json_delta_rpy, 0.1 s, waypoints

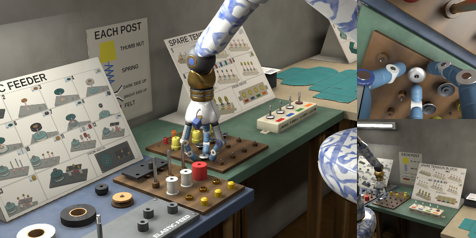R 525 54 26, -1 0 -100, 97 -26 -1, 36, tips 0 -26 147, 23 13 147, -22 13 147. Base. Camera -34 1266 582, 44 -84 -32, -89 -45 -4

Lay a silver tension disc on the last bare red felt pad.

{"arm": {"position": {"x": 0.1, "y": 0.1, "z": -0.1}, "rotation": {"roll": 0.1, "pitch": -0.2, "yaw": 0.3}, "grip": 0.18, "thumb": {"thumb_x": 0.0, "thumb_y": 5.0, "thumb_z": 0.0}, "index": {"index_x": -5.1, "index_y": -3.0, "index_z": -0.1}, "middle": {"middle_x": 4.0, "middle_y": -3.0, "middle_z": 0.0}}, "base": {"forward": -0.2, "left": -0.2, "turn_left": 0.0}}
